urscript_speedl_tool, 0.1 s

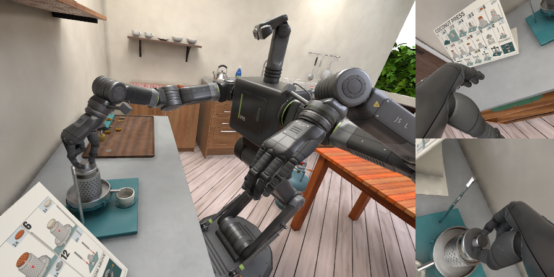R -316 351 498, 0 100 0, -57 0 -82, 9, tips 15 30 124, 16 64 125, 7 45 62, -10 43 56, -22 42 50. L 162 241 346, 0 100 0, 87 0 49, 96, tips 15 12 123, 21 -106 124, 4 -106 125, -13 -107 122, -28 -104 102. Base. Camera 535, 5 42 91, 99 -13 0

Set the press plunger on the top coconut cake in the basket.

speedl(in_tool([0.003, -0.004, -0.003, 0.00, 0.00, 0.00]), a=5) # right
rq_move(255) # right
set_thumb([0.000, 0.000, 0.000]) # right
set_index([0.000, 0.000, 0.000]) # right
set_middle([0.000, 0.000, 0.000]) # right
set_ring([0.000, 0.000, 0.000]) # right
set_little([0.000, 0.000, 0.000]) # right
speedl(in_tool([0.000, 0.000, 0.000, 0.00, 0.00, 0.00]), a=5) # left
rq_move(0) # left
set_thumb([0.000, 0.000, 0.000]) # left
set_index([0.000, 0.000, 0.000]) # left
set_middle([0.000, 0.000, 0.000]) # left
set_ring([0.000, 0.000, 0.000]) # left
set_little([0.000, 0.000, 0.000]) # left
set_base([0.000, 0.000, 0.00])
